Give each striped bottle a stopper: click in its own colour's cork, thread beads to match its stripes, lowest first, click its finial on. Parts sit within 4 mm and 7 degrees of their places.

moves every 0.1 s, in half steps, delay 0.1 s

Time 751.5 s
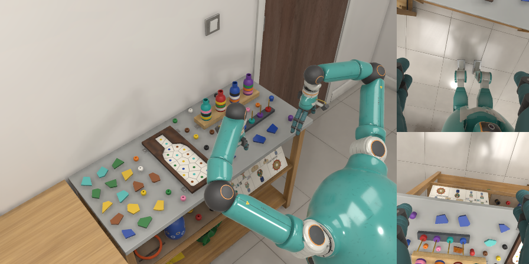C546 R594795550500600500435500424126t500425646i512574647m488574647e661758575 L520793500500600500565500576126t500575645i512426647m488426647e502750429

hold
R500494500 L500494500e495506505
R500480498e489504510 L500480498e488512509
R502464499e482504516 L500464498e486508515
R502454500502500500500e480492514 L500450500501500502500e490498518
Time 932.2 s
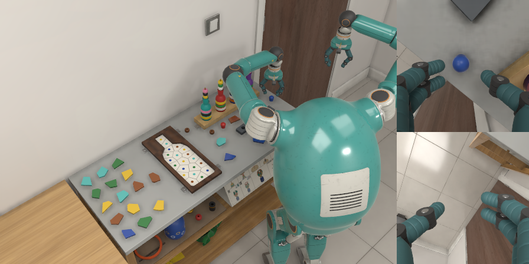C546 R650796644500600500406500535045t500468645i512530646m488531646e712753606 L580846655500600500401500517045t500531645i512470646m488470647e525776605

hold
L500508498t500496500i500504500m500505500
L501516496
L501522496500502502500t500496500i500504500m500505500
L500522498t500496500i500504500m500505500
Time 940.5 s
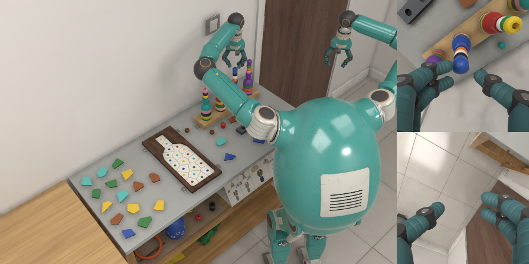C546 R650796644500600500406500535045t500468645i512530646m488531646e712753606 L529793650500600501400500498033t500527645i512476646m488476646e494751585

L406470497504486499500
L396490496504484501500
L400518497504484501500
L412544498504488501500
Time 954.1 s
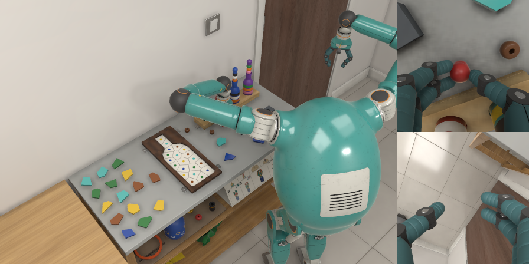C546 R649796644500600500406500535045t500468645i512530646m488531646e712753606 L515848608500600500402500482017t500515645i512480647m488483646e471765554

L500412498
L500404498t500488495
L500402500t500487495i500512496m500509497
L501402504t500485494i500513496m500510497e504468491
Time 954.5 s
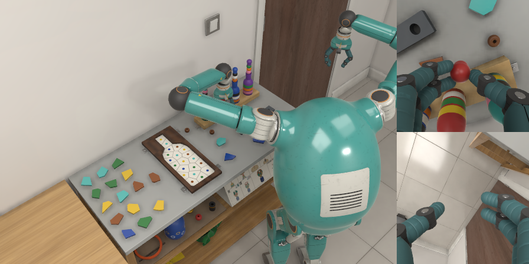C546 R650796644500600500406500535045t500468645i512530646m488531646e712753606 L515826608500600500402500482016t500515645i512480647m488484646e470757549

L500404510t500484493i500514495m500511496e506472499
L499406522e509478512
L498410534e514482528
L497420551e519488543
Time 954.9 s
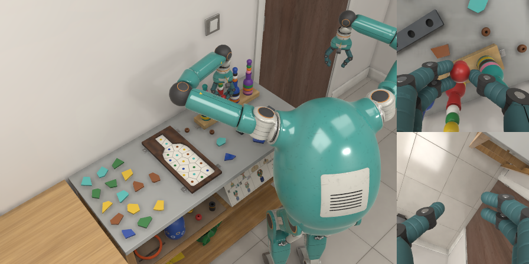C546 R649796644500600500406500535045t500468645i512530646m488531646e712753606 L515807612500600500402500482016t500515645i512480647m488484646e472752549

L495430565e524490555
L495444577e531490563
L496458581500498500500e535492563
L495476567
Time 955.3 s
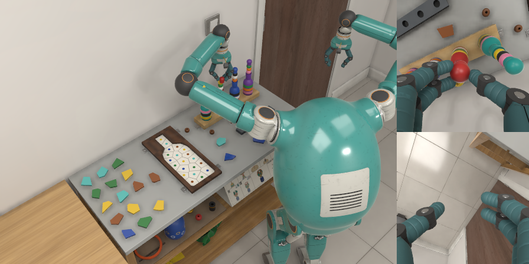C546 R649796644500600500406500535045t500468645i512530646m488531646e712753606 L514793627500600500402500482016t500515645i512480647m488484646e477750561

L495486546500500500500
L499494522
hold
hold
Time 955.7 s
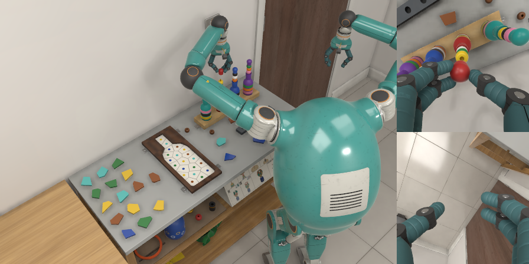C546 R649796644500600500406500535045t500468645i512530646m488531646e712753606 L513790635500600499402500482016t500515645i512480647m488484646e482749570

L498516500502500500500t500482492i500517494m500513495
L496530501t500476488i500521491m500517493
L496534501502500500500t500476487i500522490m500518492
L498530501t500475487i500523490m500519492
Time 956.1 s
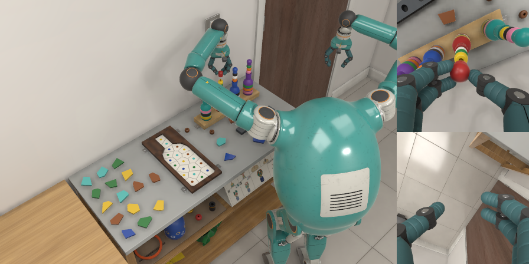C546 R649796644500600500406500535045t500468645i512530646m488531646e712753606 L513795636500600500402500482015t500514645i512481646m488484646e481750569

L500524500m500518492
L500520500
L500518500
L500516500
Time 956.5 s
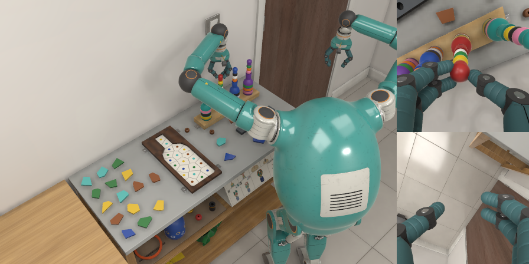C546 R650796644500600500406500535045t500468645i512530646m488531646e712753606 L513800636500600501402500482014t500514645i512481646m488485646e480752568

L500516500
L500520500
L500526500
L500528502
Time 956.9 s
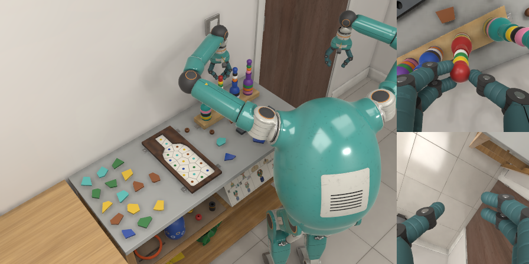C546 R650796643500600500406500535045t500468645i512530646m488531646e712753606 L513801636500600502402500482014t500515645i512481646m488485645e480753568

L500530500i500521493
L500528500
L500522502
L500514500
L500504500
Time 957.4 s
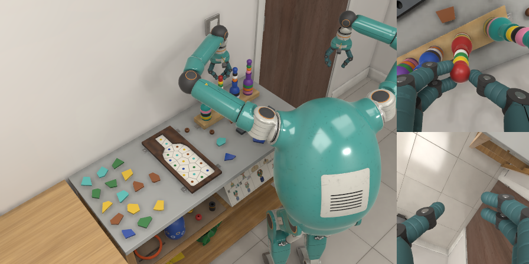C546 R650796643500600500406500535045t500468645i512530646m488531646e712754606 L513801636500600502402500482014t500515645i512481646m488485645e480753568

L500496500
L500488500
L500484500
L500486500
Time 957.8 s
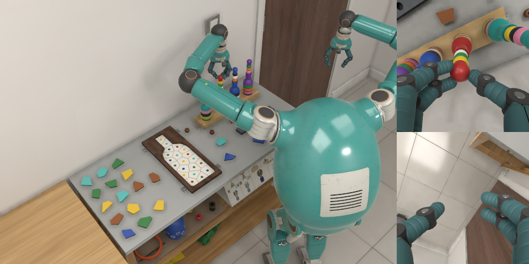C546 R649796644500600500406500535045t500468645i512530646m488531646e712753606 L513799636500600501402500482014t500514645i512481646m488485645e480753568

hold
hold
hold
L500504500
L500508500
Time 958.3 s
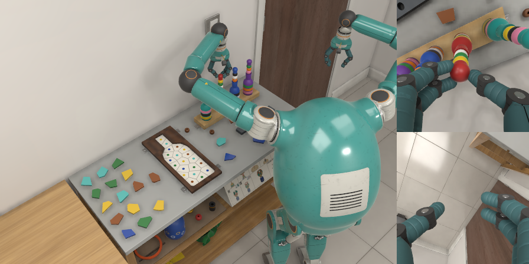C546 R649796644500600500406500535045t500468645i512530646m488531646e712753606 L513798636500600501402500482014t500514645i512481646m488485645e480752568

L500510500
L500508500
L500506500
hold
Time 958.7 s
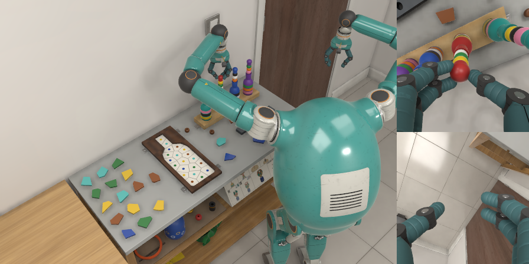C546 R649796644500600500406500535045t500468645i512530646m488531646e712753606 L513801636500600501402500482014t500514645i512481646m488485645e480753568

hold
Lt500481491i500517494m500513495
Lt500493498i500506499m500505499
Lt500501500i500499500m500499500
L500496500t500502500i500498500m500498500
L500478498t500503500i500497500m500497500
L505456489t500503500i500496500m500496500
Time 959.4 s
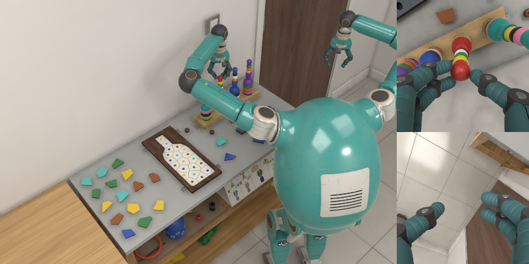C546 R649796644500600500406500535045t500468645i512530646m488531646e712753606 L513798636500600501402500482019t500517645i512479647m488483646e480752568

L514456456t500513500i500489500m500488500
L523468425t500518500i500485500m500483501
L528486406i500490500e475482441
L532502399e474486434
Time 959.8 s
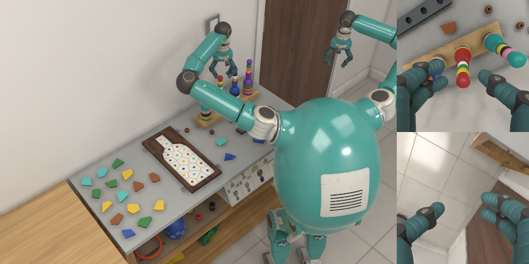C546 R649796644500600500406500535045t500468645i512530646m488531646e712753606 L517791621500600501402500482049t500533646i512466647m488468647e477749559

L532512399e478492437
L530514404e481496442
L524508423
L517506446
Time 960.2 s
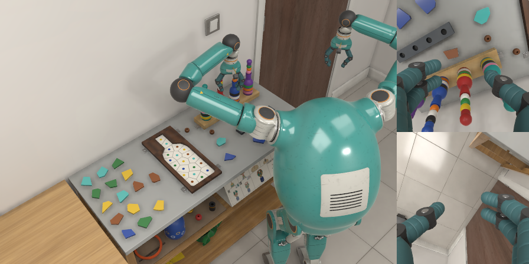C546 R650795644500600500406500535045t500468645i512530646m488531646e712753606 L524793601500600501402500482054t500536646i512465647m488465647e472747547

L508504473
L502502492
hold
hold
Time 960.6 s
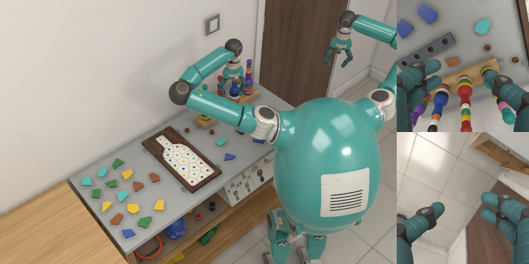C546 R650796644500600500406500535045t500468645i512530646m488531646e712753606 L525794597500600501402500482054t500536646i512465647m488465647e472747545

hold
hold
hold
hold
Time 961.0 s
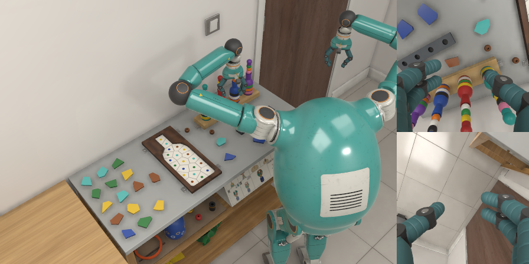C546 R649796644500600500406500535045t500468645i512530646m488531646e712753606 L525794597500600501402500482054t500536646i512465647m488465647e472747545

hold
hold
hold
hold
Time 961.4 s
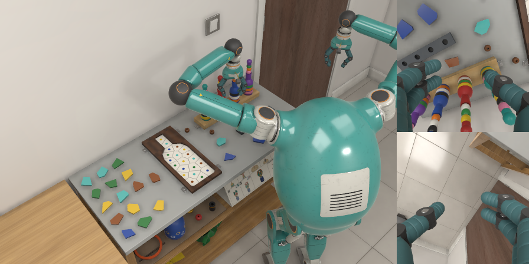C546 R649796644500600500406500535045t500468645i512530646m488531646e712753606 L525794597500600501402500482054t500536646i512465647m488465647e472747545

done
